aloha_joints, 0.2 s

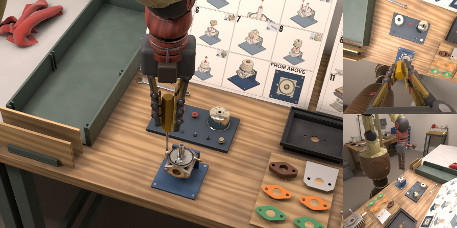R joints 16 8 30 95 0 47 152, 549 -144 172, 0 -1 -100, 22 -98 1, 21. Torso joints 246. Base. Camera -183 -324 947, 68 16 -71, 25 -97 2
[0.271, 0.135, 0.525, 1.654, -0.004, 0.819, 2.656, 0.16, 0.246, 0.000, 0.000, 0.000]

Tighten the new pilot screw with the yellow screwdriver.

[0.272, 0.135, 0.525, 1.654, -0.004, 0.819, 2.787, 0.09, 0.246, 0.000, 0.000, 0.000]
